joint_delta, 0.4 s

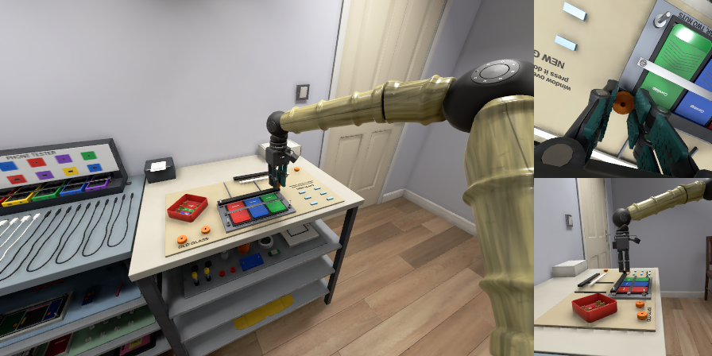R joints 127 23 50 87 -53 -72 17, 815 -80 72, 0 0 -100, -49 87 0, 24. Torso joints 402. Camera 140 -5 476, 87 -4 -50, -5 -100 0

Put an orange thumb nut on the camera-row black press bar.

R505496492500508504581515 T499
